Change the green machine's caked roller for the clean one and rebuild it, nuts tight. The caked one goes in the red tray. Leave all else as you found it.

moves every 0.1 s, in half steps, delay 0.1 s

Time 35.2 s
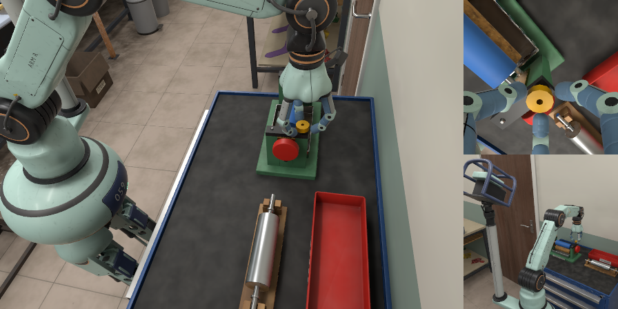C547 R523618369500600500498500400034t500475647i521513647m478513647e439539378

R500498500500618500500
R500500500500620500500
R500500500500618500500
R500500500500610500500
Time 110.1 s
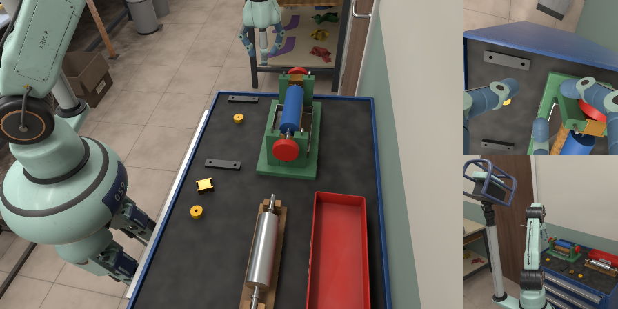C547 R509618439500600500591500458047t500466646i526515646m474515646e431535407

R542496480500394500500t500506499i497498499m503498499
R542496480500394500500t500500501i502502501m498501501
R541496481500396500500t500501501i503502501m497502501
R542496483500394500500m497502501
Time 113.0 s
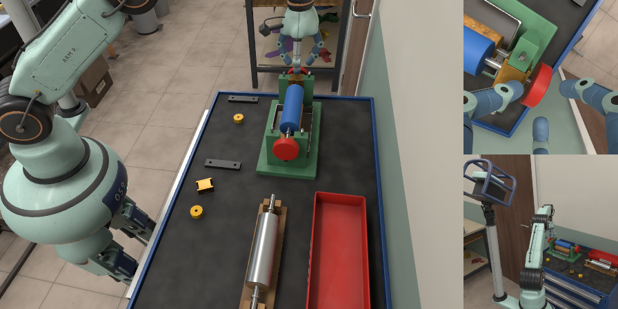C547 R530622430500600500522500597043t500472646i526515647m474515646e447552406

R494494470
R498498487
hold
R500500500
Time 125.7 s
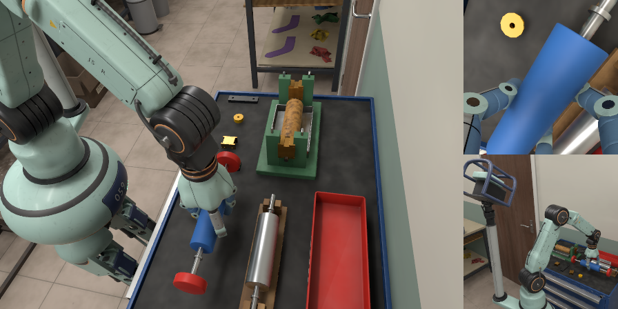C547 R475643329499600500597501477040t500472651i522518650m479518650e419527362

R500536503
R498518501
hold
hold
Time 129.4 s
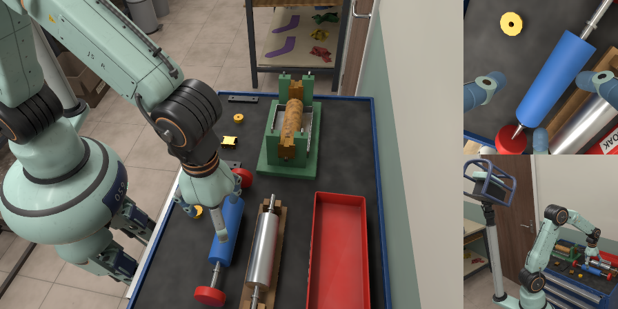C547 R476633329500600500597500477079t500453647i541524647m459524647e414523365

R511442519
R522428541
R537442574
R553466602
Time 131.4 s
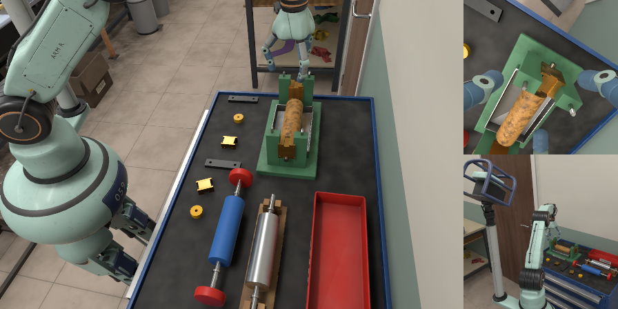C547 R525620423499600499597501477083t500450647i543525647m457525647e442545402

hold
hold
R502512499
R502526499
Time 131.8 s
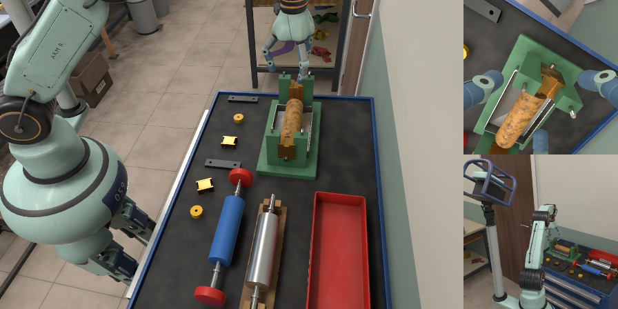C547 R525620423500600500597500477083t500450647i543525647m457525647e442545402

R500542497
R499552498
R500546500
R500532500
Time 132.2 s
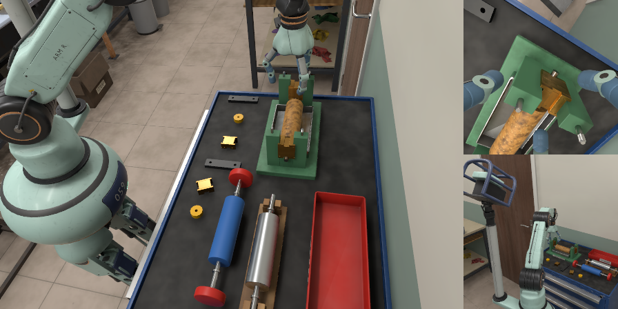C547 R525630423499600500597501477083t500450647i543525647m457525647e444546402

R500516500
hold
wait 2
Ri486492500m514492500
Ri488493502m512493502
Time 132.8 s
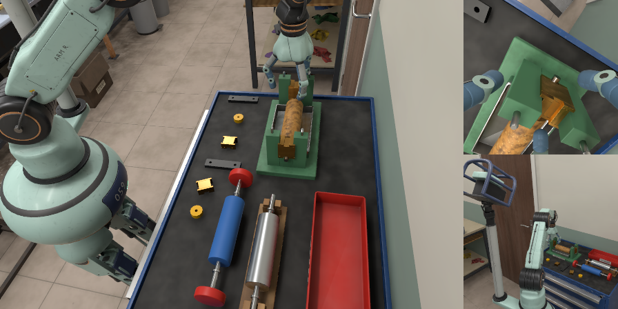C547 R525633423500600500597500477083t500450647i543525647m457524647e445547403

Ri488493501m512493501
Ri488493500m512493500
Ri487492499m513493499
Ri487492499m513493499
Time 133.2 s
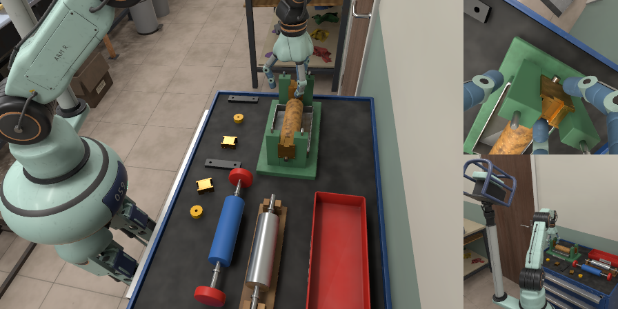C547 R525633423500600500597500477059t500450647i527516648m473516648e444547403

hold
Ri493496499m505497499
Ri490495497m508496497
Ri487494495m511494496
Ri484494493m515494494
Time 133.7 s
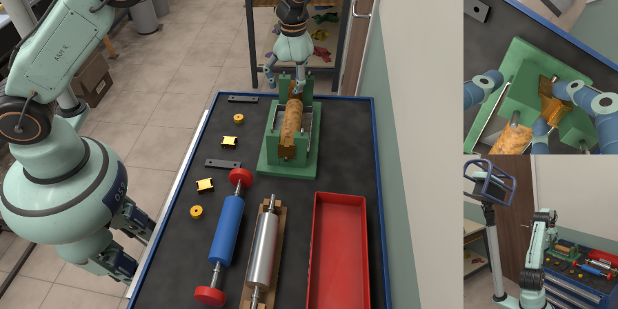C547 R525633423500600500597500477048t500450647i520510648m480511648e445547403

Ri483495492m517493492
R497498500i482495492m520494491
R498486501i481496492m521495491
R500472500
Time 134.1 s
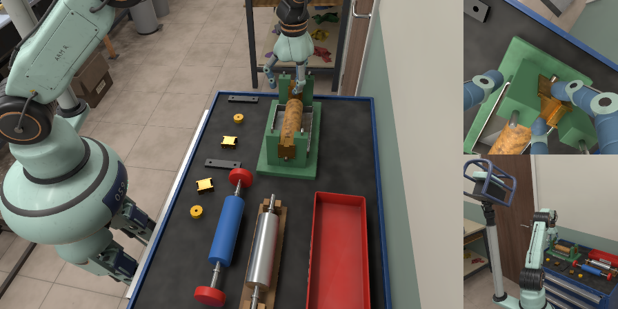C547 R525633422500600500597500477046t500450647i519510648m480509648e445547402

R500450500
R497436500
R498430501
R500430500
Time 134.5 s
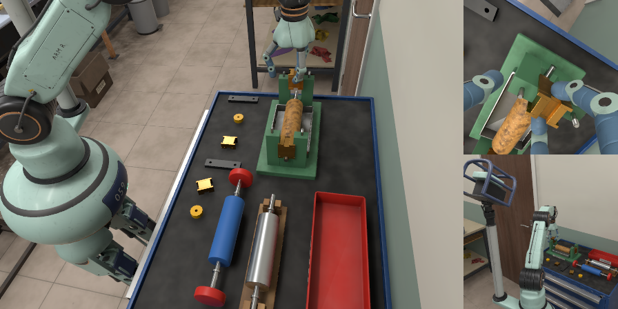C547 R525620422500600500597500477046t500450647i519509648m481509648e443545402

R500442500
R500460500500502500500
R500478500
hold
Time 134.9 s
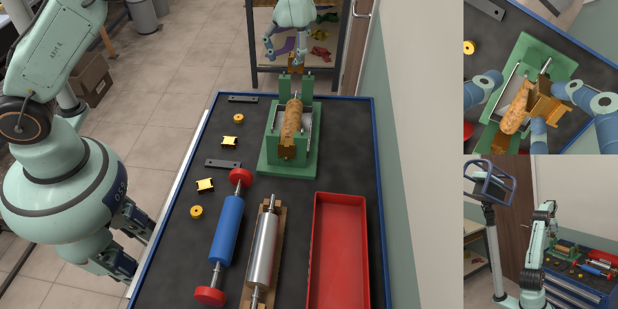C547 R525611423500600500597500477046t500450647i520509648m481508647e442544402

hold
hold
R488494501
R473490504
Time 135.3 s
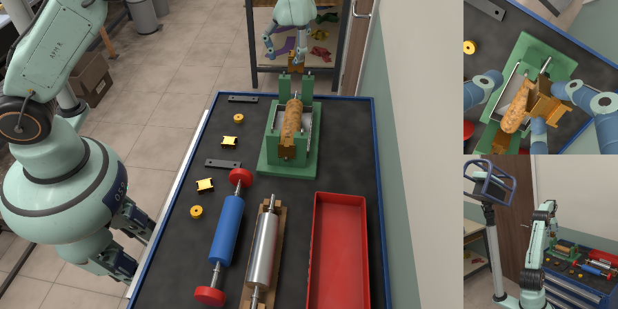C547 R524611423500600500597500476046t500450647i520509648m481508647e441543402

R448490510502498499500
R423496512
R407516514500498500500
R407544514500498500500
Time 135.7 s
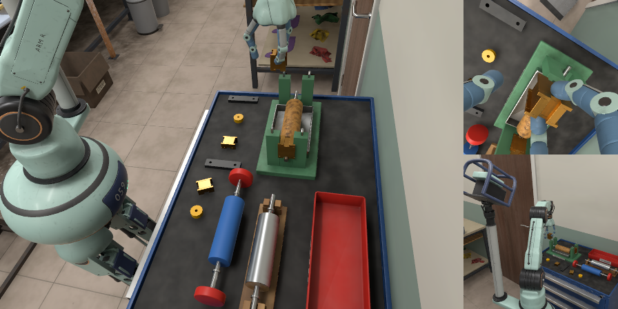C547 R512610425500600501597500477046t500450647i520509648m481508647e432534401

R436580510
R469606505
R491612501
R498604501
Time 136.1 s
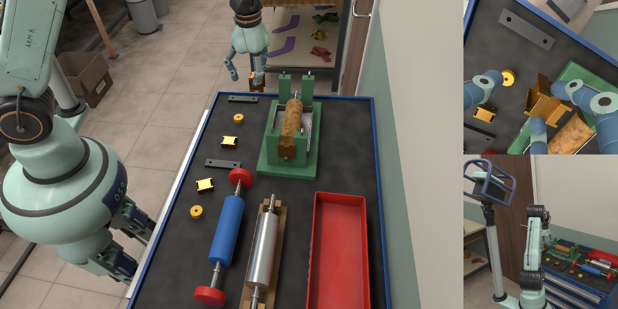C547 R500633427500600500598500478046t500450647i520509648m481508647e427530402

R500576500
R499550498
R499526498
R498514501
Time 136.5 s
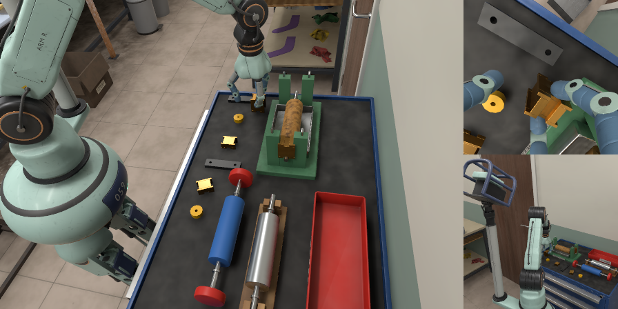C547 R500646426500600501598500478046t500450647i520509648m481508647e432535403

hold
hold
hold
Ri498500500m501501500
R502500499i499500500m501500500
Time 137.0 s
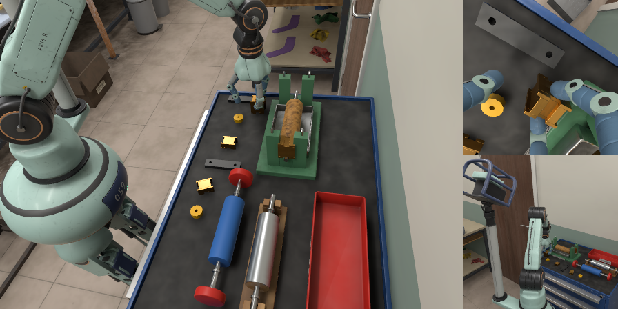C547 R500646427500600501598500478046t500450647i520509648m481508647e432535403

R502498499t500498500i502501500m498501500
R500494500t500495500i503503500m497502500
R500482500t500489500i513509499m487509499
R500468497t500488500i525517498m474518498
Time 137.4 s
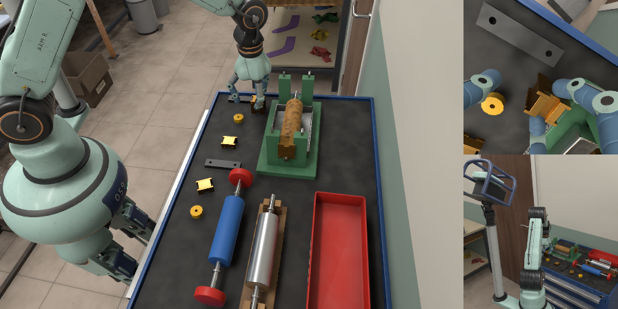C547 R500644427500600501598500478056t500445647i524511648m476510647e432534403

R502442489t500494500i521514499m479515499
R506420477t500501500i513509499m487510499
R514416444t500507500i503503499
R522432409t500509500m500501500
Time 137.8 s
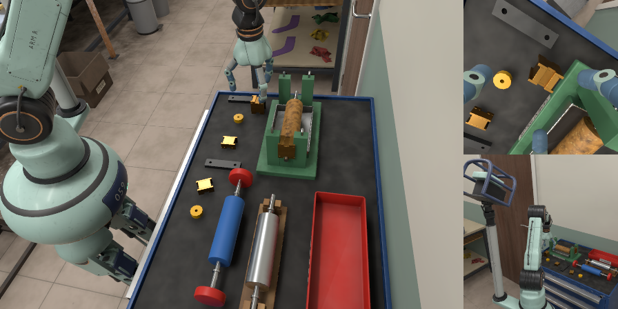C547 R501629420501600501598500478090t500441647i544525647m456525646e426529399

R527454386t500509500
R528478377
R530484376498502501500
R528486377
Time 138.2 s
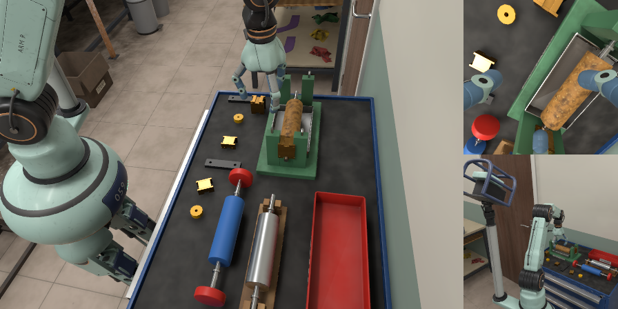C547 R507622398500600501598500478084t500450647i543525646m457525646e426528391

R525488389
R522490406
R516496435497502500500
R508504463
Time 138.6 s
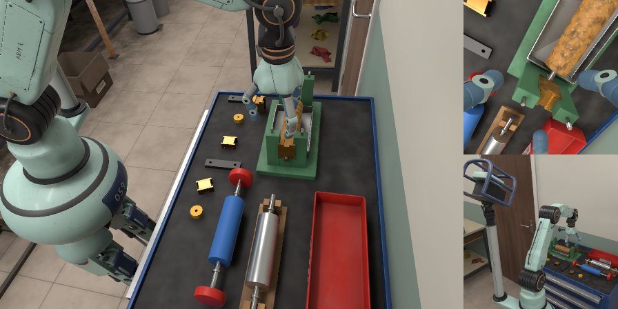C547 R512620374500600501597500477084t500450647i543525646m457525646e430531381

R504504485
R502500496
hold
hold
R498510501
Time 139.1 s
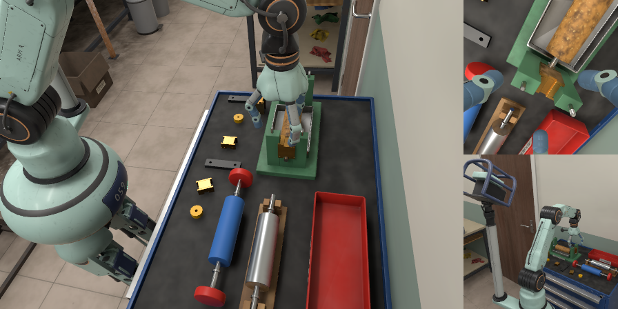C547 R513620372500600500597500476084t500450647i543525646m457525646e431532380

R498524501
R497542500
R499554498
R500548500
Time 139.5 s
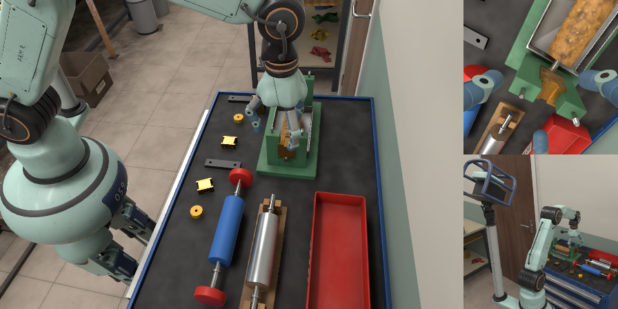C547 R512625372500600500597500476084t500450647i543525646m457525646e432533380

R500532500
R498516501
hold
hold
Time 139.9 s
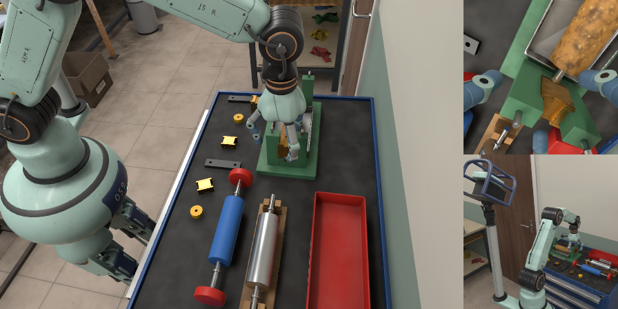C547 R512633372500600500597500476084t500450647i543525646m457525646e434535380

hold
Ri491495500m509495500
Ri489494502m511494502
Ri489494502m511494502
Ri489494501m511494501
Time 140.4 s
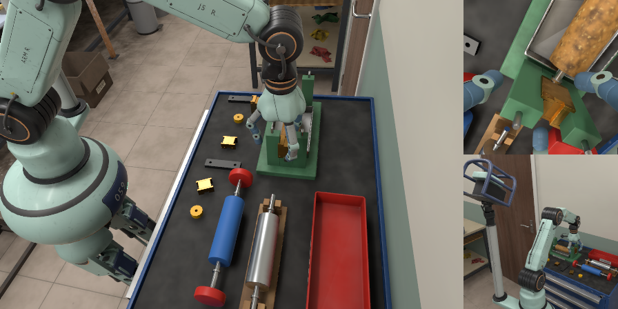C547 R512633372500600500597500476073t500450647i536521647m464521648e434534380

Ri488493500m513493500
Ri487492499m513492499
Ri488493499m512493499
hold
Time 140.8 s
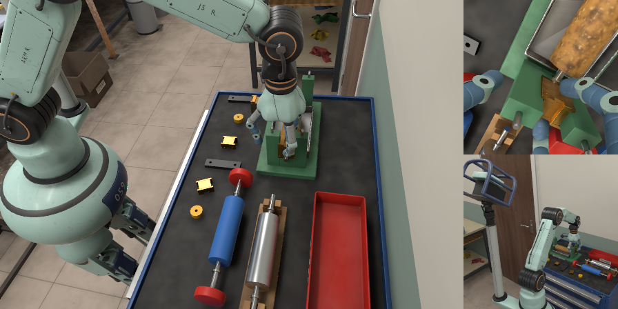C547 R512633372500600500597500476052t500450647i522513648m478513648e434534380

Ri494497499m506497498
Ri491496497m510496496
Ri488495495m513494494
Ri485494493m516494493
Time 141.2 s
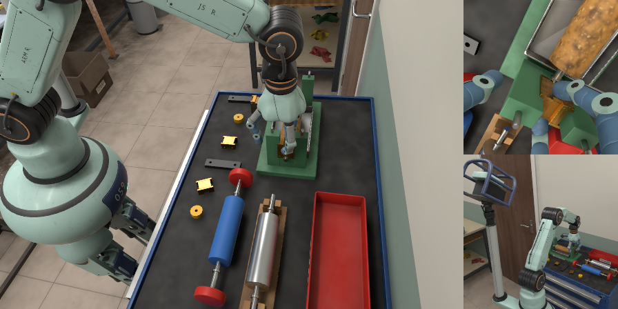C547 R512633372500600500597500476047t500450647i520510648m480510648e434534380

R500498500i483494492m518493492
R500486500i481495491m520494491
R500470500i479495491m521495491
R500450500
R500438500
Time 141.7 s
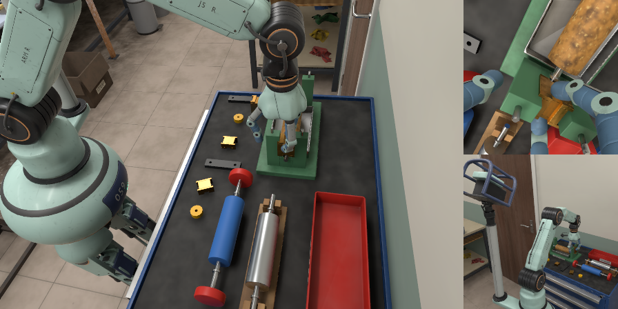C547 R513630372500600500597500476046t500450647i520509647m481509647e434534380

R500430500
R500432500
R498444501
R498458501
